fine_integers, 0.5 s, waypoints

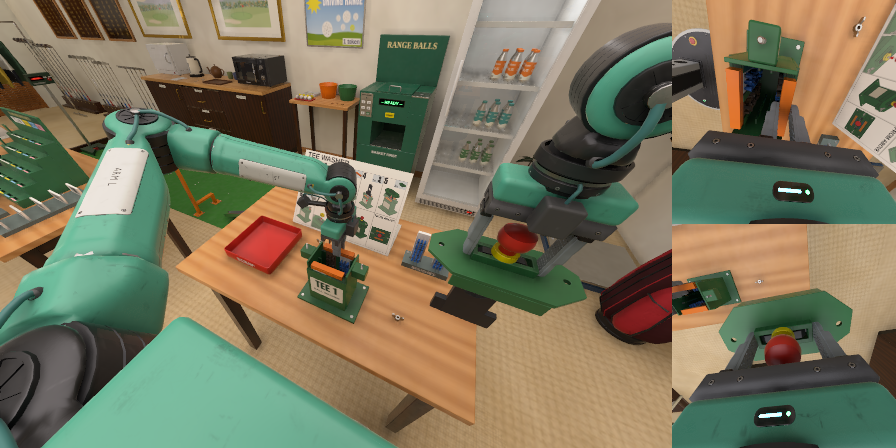R 420 -87 394, 0 0 -100, 1 -100 0, 80. L 505 210 174, -1 0 -100, 100 0 -1, 15. Base. Head 26 42. Camera 131 37 639, 67 32 -67, 44 -90 0
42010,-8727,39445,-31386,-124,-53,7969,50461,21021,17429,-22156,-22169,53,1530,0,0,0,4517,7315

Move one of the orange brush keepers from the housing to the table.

41987,-8697,39609,-31403,-307,-83,6968,55365,20985,21013,-22249,-22114,20,0,16,-32,0,4508,7316
